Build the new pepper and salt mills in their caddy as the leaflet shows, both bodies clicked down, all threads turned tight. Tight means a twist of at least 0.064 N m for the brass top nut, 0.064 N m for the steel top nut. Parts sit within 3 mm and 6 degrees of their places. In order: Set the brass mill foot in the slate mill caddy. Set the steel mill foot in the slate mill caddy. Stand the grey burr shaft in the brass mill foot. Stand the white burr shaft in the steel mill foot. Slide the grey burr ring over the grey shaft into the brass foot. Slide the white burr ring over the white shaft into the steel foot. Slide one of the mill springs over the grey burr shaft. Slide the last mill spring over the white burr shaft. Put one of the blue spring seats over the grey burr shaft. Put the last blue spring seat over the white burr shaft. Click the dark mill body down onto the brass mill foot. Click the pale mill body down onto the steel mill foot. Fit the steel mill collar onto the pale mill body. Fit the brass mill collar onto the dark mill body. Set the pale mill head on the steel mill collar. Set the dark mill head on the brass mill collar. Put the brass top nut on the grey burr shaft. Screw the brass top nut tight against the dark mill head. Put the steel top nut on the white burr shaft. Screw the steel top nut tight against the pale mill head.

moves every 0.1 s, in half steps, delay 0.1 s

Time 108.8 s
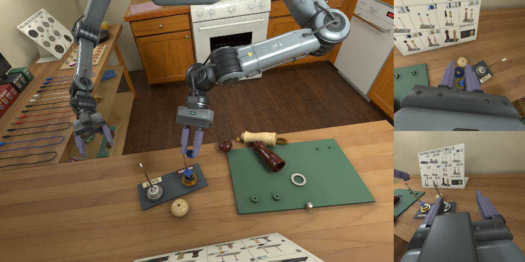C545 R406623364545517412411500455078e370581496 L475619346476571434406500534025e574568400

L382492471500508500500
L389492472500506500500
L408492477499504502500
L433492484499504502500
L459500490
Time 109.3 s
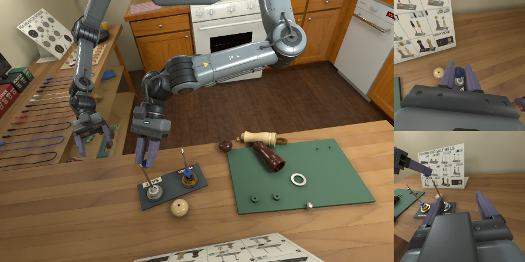C545 R406623364545517412411500455078e370581496 L449617340473571435408500539025e551569395

L478506492500502500500
L493506497
hold
hold
L500502500
hold
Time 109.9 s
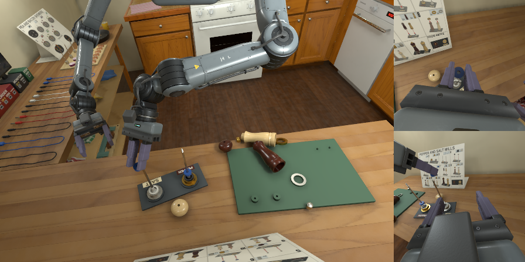C545 R406623364545517412411500455078e370581496 L444617339472571435408500540025e545568394

hold
hold
L499500507
L499500517
L499502520
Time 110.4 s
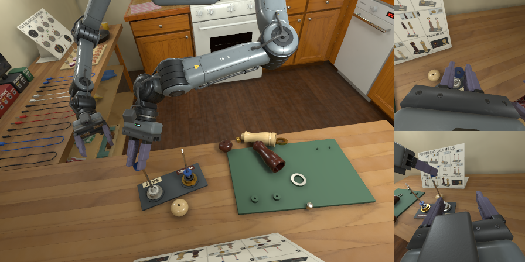C545 R406623364545517412411500455078e370581496 L444618340472571435408500540025e545568394

L498502519
L497502513
L497504510
L498506506
L500508503
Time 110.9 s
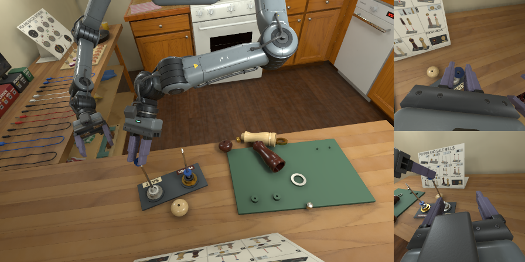C545 R406623364545517412411500455078e370581496 L444619344472571435408500540025e546569395

L501510498
L501514498
L500516500
L500520500
L500532500
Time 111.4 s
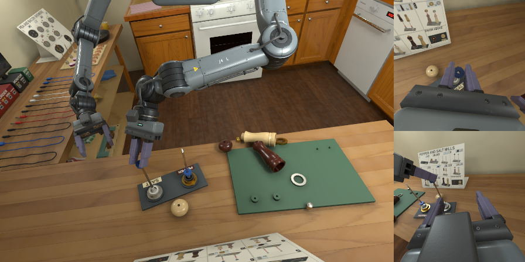C545 R406623364545517412411500455078e370581496 L444622344472571435408500540025e546569395

L500544500
L500558500
L500570500
L502576501e483516512
L502576501
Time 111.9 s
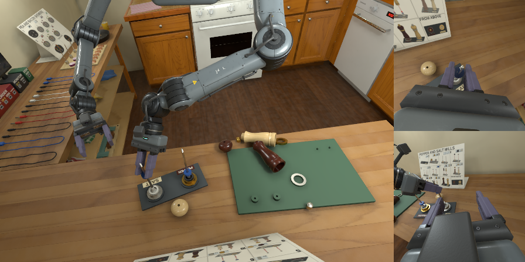C545 R406623364545517412411500455078e370581496 L444638343472571435408500540025e543569395

L500564503
L500550500
L500536500
L500524500500500500513
hold
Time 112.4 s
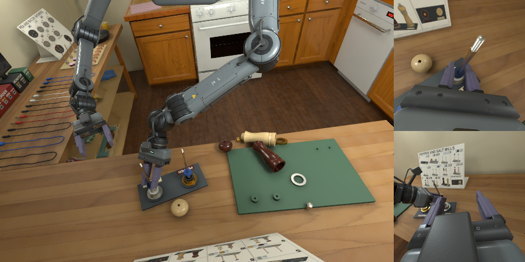C545 R406623364545517412411500455078e370581496 L444652344472571435408500540025e538573398

L500502500
hold
hold
hold
L507490516
L515480533501500498500
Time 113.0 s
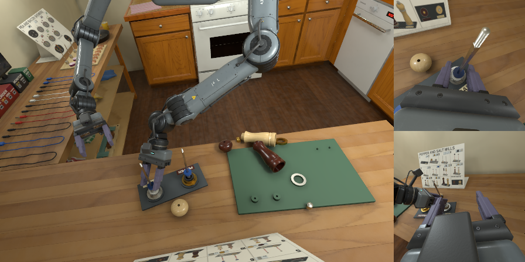C545 R406623364545517412411500455078e370581496 L444653344472571435408500540038e538573399

L521478540503504497500
L529480544502510494513
L544488556501522486500
L560494569502536478500
L576496577501546473500
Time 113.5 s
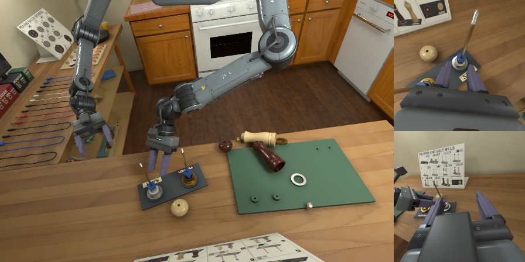C545 R406623364545517412411500455078e370581496 L451648356470573439412505548038e550571397

L589498584500554469500
L597500584501560467500
L601500576504564467500
L601500563508566468500
L601500553511564468500
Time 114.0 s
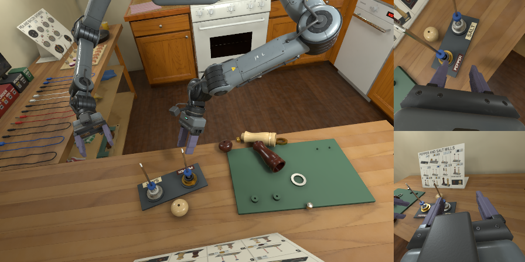C545 R406623364545517412411500455078e370581496 L479647379465584459458525587051e578556395

L600500542512564466500
L598500535510564465500
L597498527509564463500
L597498520507564462500
L596498508506564464500
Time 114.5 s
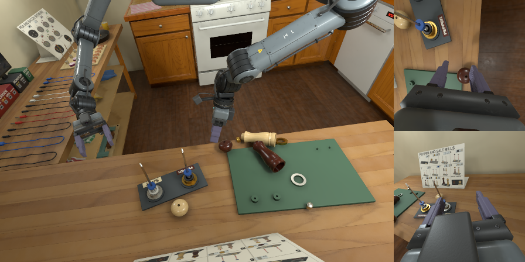C545 R406623364545517412411500455078e370581496 L503646389476595483517522596051e588545395

L595498500506564464500
L593496487506562464500
L585496474508558465500
L575498458514550467500
L564498449518542468500
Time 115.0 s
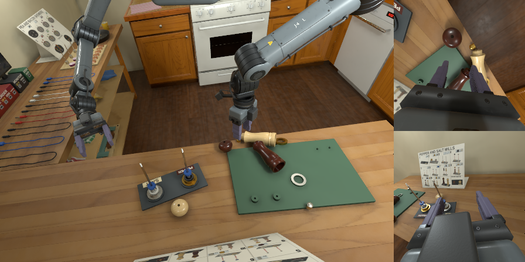C545 R406623364545517412411500455078e370581496 L528645387502600495572502569051e589537393

L553504450517534473500
L544514458513526477500
L533522475508518483500e467502484
L520524488505510491500e474498487
L509516495e483498492
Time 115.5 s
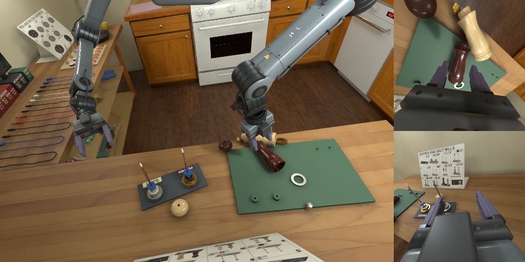C545 R406623364545517412411500455078e370581496 L543648376526597504587475543051e579535387

hold
hold
hold
hold
L504516501e494500498
L506534502500498500500e484504495
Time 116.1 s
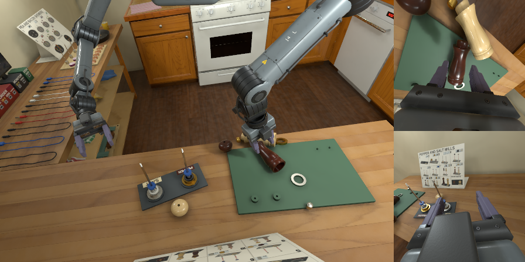C545 R406623364545517412411500455078e370581496 L543650376526596505587474542051e578535387

L509548505e478508492
L512552504e475512493
L510542503e481510495
L506528502e487506497
L504514501e496502499
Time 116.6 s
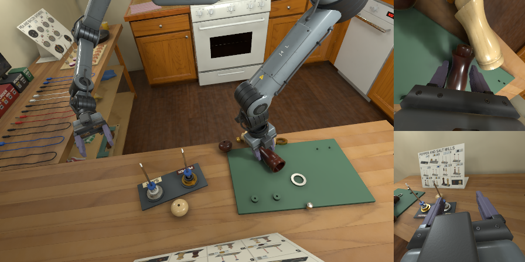C545 R406623364545517412411500455078e370581496 L546663377527596505586474543051e572538385

hold
hold
L500498500500500500460
L500500500500500500460
L500502500500500500460
L500502500500500500460
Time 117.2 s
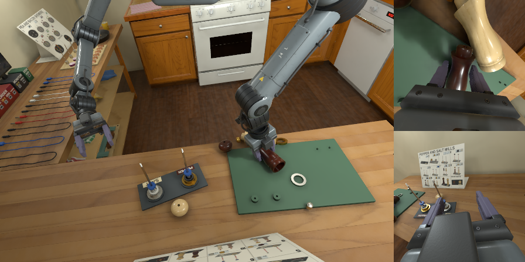C545 R406623364545517412411500455078e370581496 L546663377526596505587474543047e572538385

L500500500500500500490
L499500502500500500490
L500500500500500500490
L500500500
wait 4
L500480497
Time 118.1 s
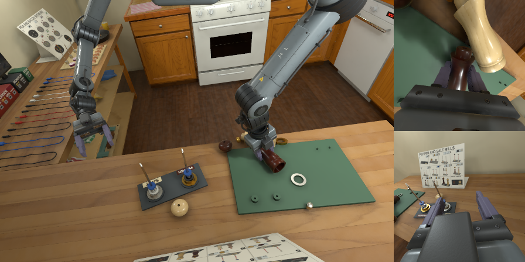C545 R406623364545517412411500455078e370581496 L546663377526596505587474543041e572538385

L497458495
L492442494500496503500
L485436496504492508500
L472438500511482519500
L455446505516474528500
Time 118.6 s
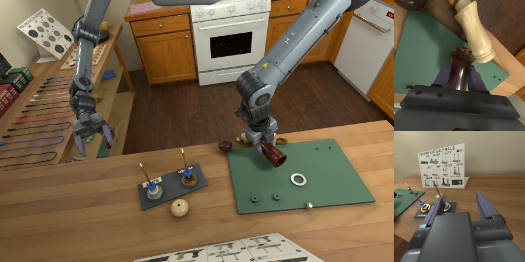C545 R406623364545517412411500455078e370581496 L544652376523597506586477545041e577530386

L444454509518468538500
L436458513519462544500
L435458514520462545500
L432458512523462544500
L428456509523460544500
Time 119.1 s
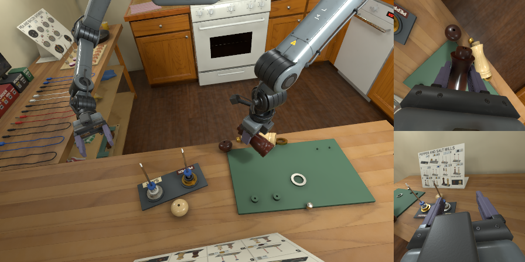C545 R406623364545517412411500455078e370581496 L527637379479594526571497571041e593528394

L430454510520460545500
L431452509518460545500
L430452507518460545500
L428450506516460547500
L429450505512460548500
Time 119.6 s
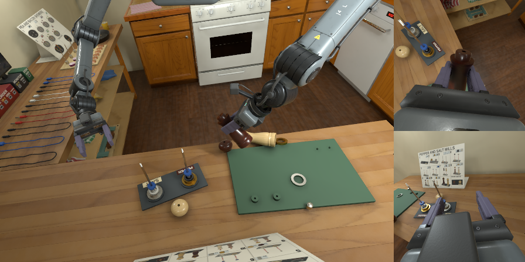C545 R406623364545517412411500455078e370581496 L510625381437573526543504590039e603531403

L429448502511460550500
L430444500508460550500e514524524
L429442502505460551500e506530518
L432442502505462551500
L436448503506466546500
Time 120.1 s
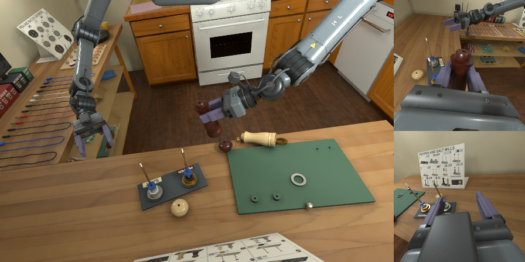C545 R406623364545517412411500455078e370581496 L490610382406535502505506600039e609538411

L445456502504472539500
L460474501503480528500
L479492501502486517500
L492500501
L497500500500498503500
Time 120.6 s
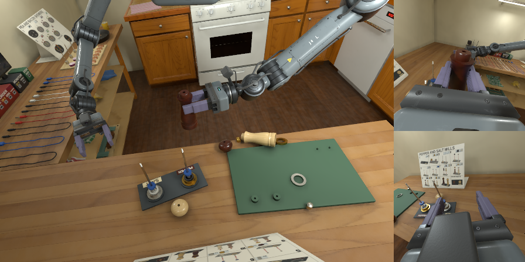C545 R406623364545517412411500455078e370581496 L478601382402505481481500598039e604550411

hold
hold
hold
L495500478
L491498454
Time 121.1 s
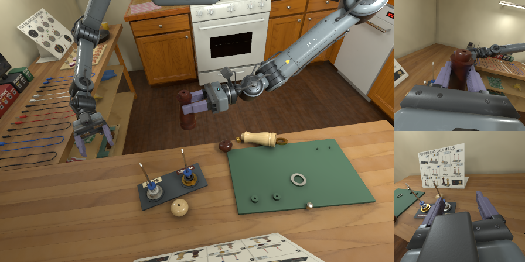C545 R406623364545517412411500455078e370581496 L477601382402503480480500598039e604551411

L488496442500500497500
L488496439
L489498440
L490498443
L489498450
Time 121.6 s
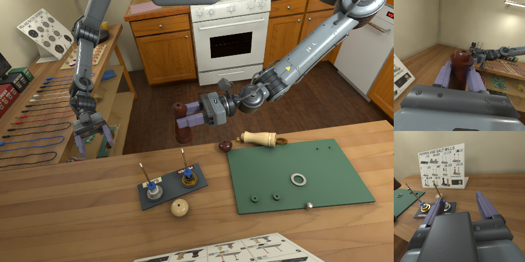C545 R406623364545517412411500455078e370581496 L474600364402504480480500598039e598552406

L491496457
L495498468500500497500
L496500479
L498502490
L498508499
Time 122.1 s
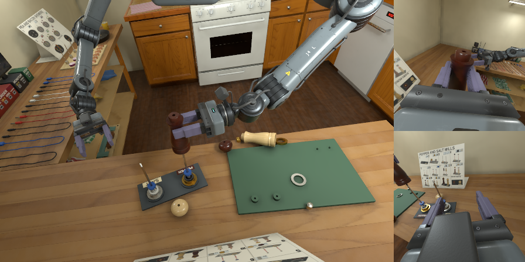C545 R406623364545517412411500455078e370581496 L472600356402506480480500598039e595552403

L500512500
L500516500
L500532500
L500552500e477524497
L500576500
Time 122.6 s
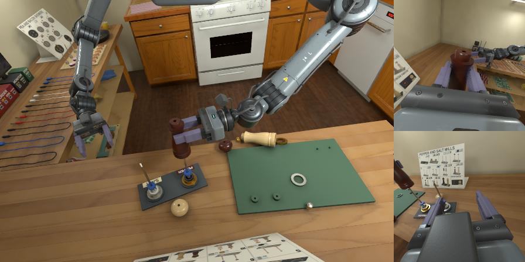C545 R406623364545517412411500455078e370581496 L472606356402506480480500598039e593555403

L500592500
L500598503
L500596500
L500582500
L500564500
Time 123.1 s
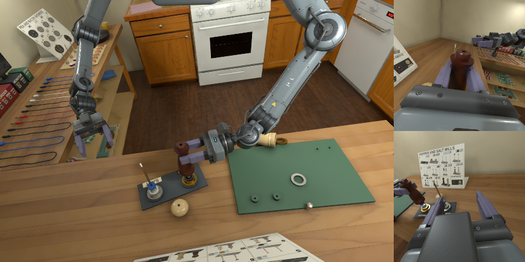C545 R406623364545517412411500455078e370581496 L472633356402505480480500598039e579571406

L500542500
L500524500
L501510498500500500490
hold
L500500500
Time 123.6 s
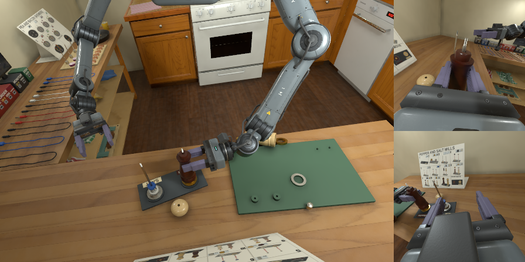C545 R406623364545517412411500455078e370581496 L472640356402505480480500598039e575575408

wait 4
L500502500
L500504500
L500508500
L500512500
L500516500
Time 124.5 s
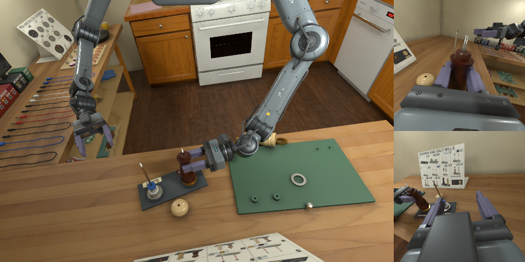C545 R406623364545517412411500455078e370581496 L472641356402505480480500598039e574576408

L500516500
L498512499
L501508498
L501510498
L500514500
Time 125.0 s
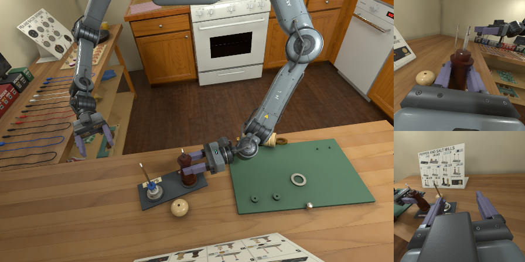C545 R406623364545517412411500455078e370581496 L472644356402505480480500598039e571579409

L502518501
L500520500
hold
hold
L500510500
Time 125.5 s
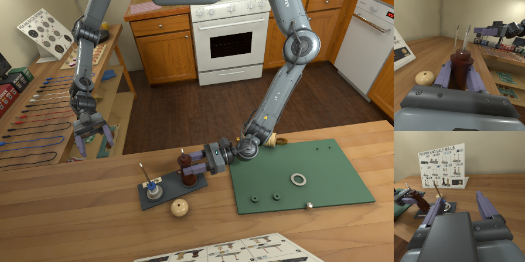C545 R406623364545517412411500455078e370581496 L472644356402503481481500598039e570580410

L500502500501498496520
hold
hold
hold
hold
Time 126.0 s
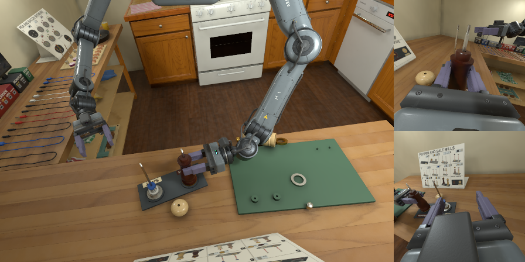C545 R406623364545517412411500455078e370581496 L472644356402505480480500598054e571579410

L500498500
hold
hold
hold
L519498505
L539494509
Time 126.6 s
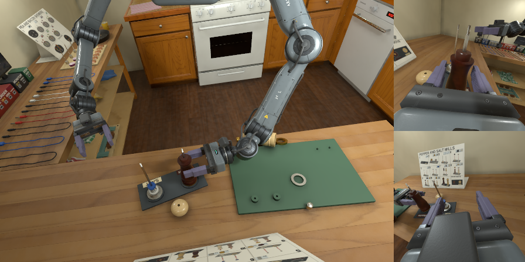C545 R406623364545517412411500455078e370581496 L472644356402505480480500598059e573578410

L558494511500500497500
L560492515501502496500
L551496516503504484500
L539502516505504471500
L533506516508506458500
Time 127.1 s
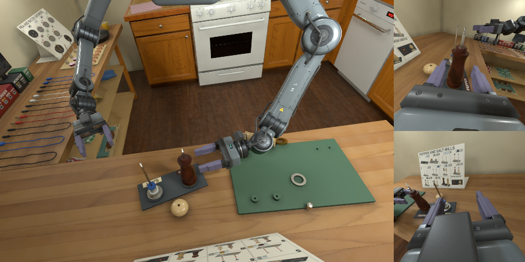C545 R406623364545517412411500455078e370581496 L487643360403514482481500598059e587568408

L529510521507508449500
L528510523507508447500
L527510524508510445500
L531510525508510445500e505432471
L534508525506510445500
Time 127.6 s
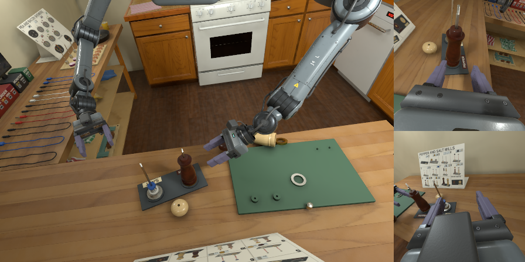C545 R406623364545517412411500455078e370581496 L494645366417555489488501599059e595550402

L539506529503512446500
L545504534501514447500
L551504541501516447500
L558502546499518448500
L568498552495522449500
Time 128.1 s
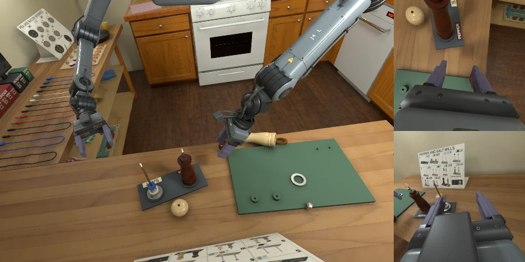C545 R406623364545517412411500455078e370581496 L506647375454589498500502600059e593537396

L577496560493526451500
L579496564489526453500e481476482
L578496563485524455500e481492485
L573494556482522455500e476518488
L566496548480520458500e463526483
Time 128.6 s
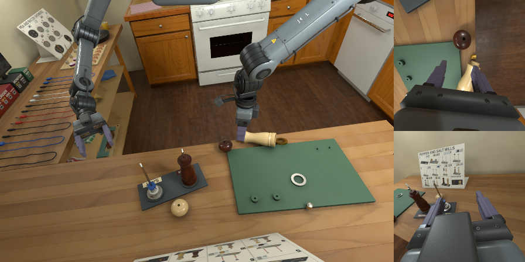C545 R406623364545517412411500455078e370581496 L527645391497600494525507597059e589531392

L551506536481516469500e455520479
L534516525485510477500e452526479
L520524514491506485500
L506528505495502493500
L503518503
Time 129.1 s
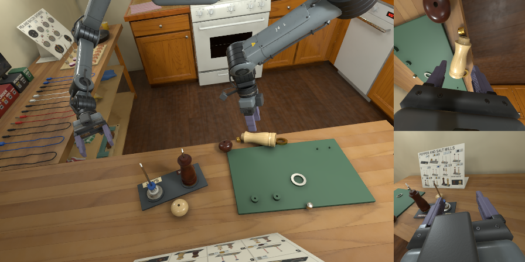C545 R406623364545517412411500455078e370581496 L540647399521595478540512591059e580537388

L500508500
L500502500
hold
hold
hold
L498518496e498516506
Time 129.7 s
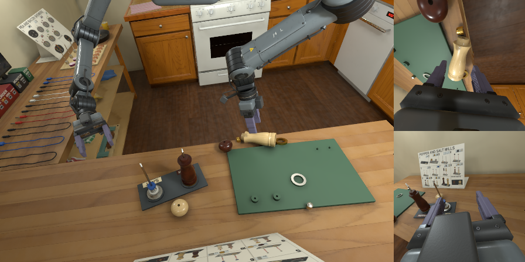C545 R406623364545517412411500455078e370581496 L540650399522595477540513591059e579539388

L497538495500500497500e500536510
L495554493
L495560491
L498550493
L500532497499502502500e504522511
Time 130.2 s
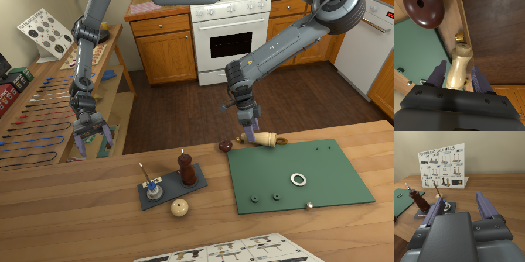C545 R406623364545517412411500455078e370581496 L539662397524594477540513591059e576548390

L500516497e508514509
L501504498500500500500
hold
L498498499500500500460
L500500500500500500460
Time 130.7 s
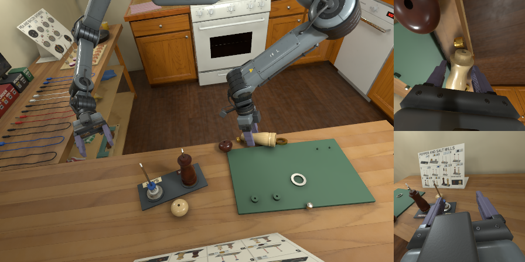C545 R406623364545517412411500455078e370581496 L539665397523594476541513591059e577550391

L500502500500500500460
hold
L499500502500500500460
L500500500500500500460
hold
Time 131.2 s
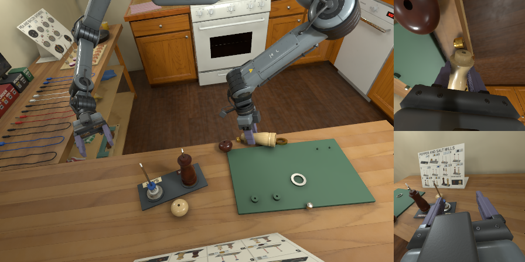C545 R406623364545517412411500455078e370581496 L539665397523594476541513591040e577550391

hold
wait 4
L500478497
L501456496
L500434490502498501500
L493416489503494503500
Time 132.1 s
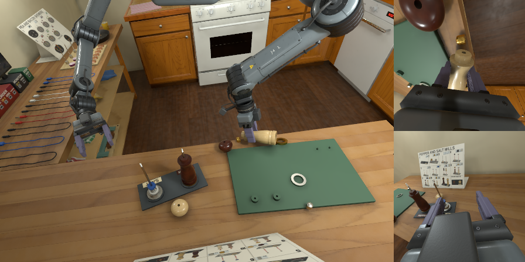C545 R406623364545517412411500455078e370581496 L540659397523594477540513591040e580545391

L477398484505488507500
L464388481508482512500e506426487
L455384479510478513500e496406479
L449384477510476516500e494398485
Re500500500 L442388476509472518500e493396492
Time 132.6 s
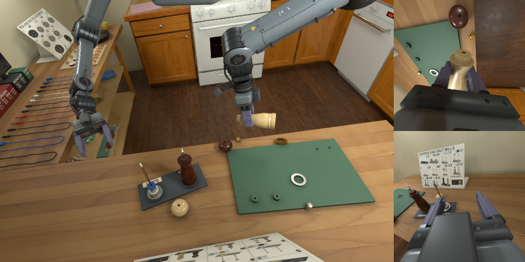C545 R406623364545517412411500455078e370581496 L532633392517597484527511596040e582529388

L439390474509470520500e499412502
L428400468508466522500
L418412462506460525500
L404430456502454530500
L398446451499450530500
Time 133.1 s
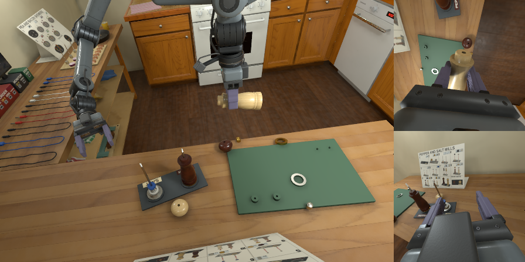C545 R406623364545517412411500455078e370581496 L511602383497600494490505599040e581508387

L390466445495446532500
L383482439489442532500
L382494436482442535500e448516479
L385500435475442537500e444518480
L394502437467446538500
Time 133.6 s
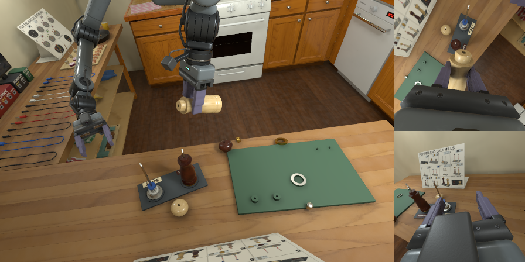C545 R406623364545517412411500455078e370581496 L480595367473594477439502579040e567511382

L404504441459450539500
L416504445451456538500
L428506449445462536500
L437506454442466533500
L446506462439468528500e400540499
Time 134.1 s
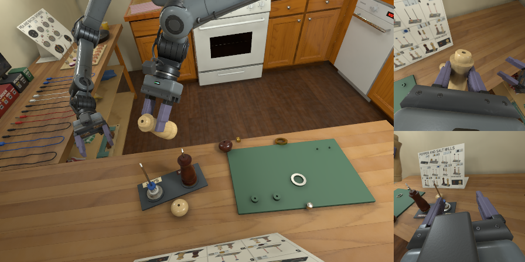C545 R406623364545517412411500455078e370581496 L457596353464566434413501549040e552521379

L455506466441472522500
L463504473448476517500
L474504481460482511500
L485506490474490507500
L494504495486496501500
